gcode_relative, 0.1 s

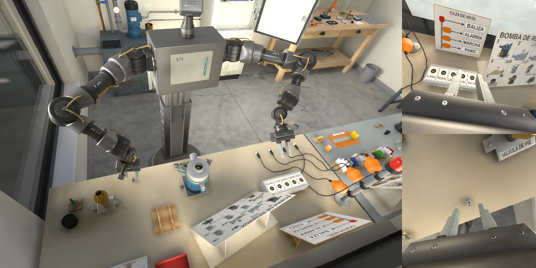R 383 -394 64, 0 0 -100, -25 -97 0, 43. L 616 353 258, 78 -7 -62, -9 -100 0, 32. Base. Camera 985 -350 1082, -57 31 -76, 36 93 11

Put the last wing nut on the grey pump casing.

T1 G91 G1 X0.0 Y-0.1 Z-10.5 A0.0 B0.2 C0.5 S33.1
